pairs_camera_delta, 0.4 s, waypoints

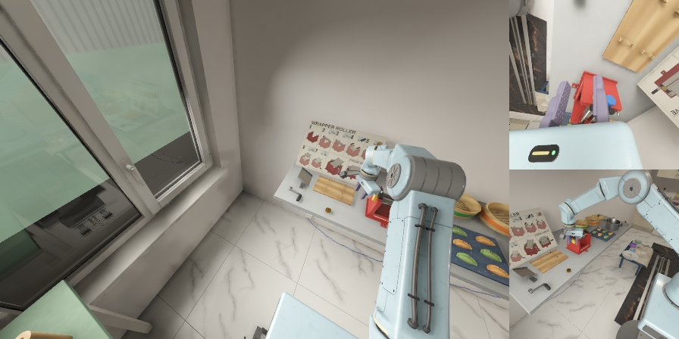R 473 92 779, 0 73 68, -9 -68 73, 36. Base. Camera 749, 0 -74 -67

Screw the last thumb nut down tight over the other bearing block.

position x=-78 y=+45 z=+38 rotation rx=-0.4 ry=-28.1 rz=-25.7
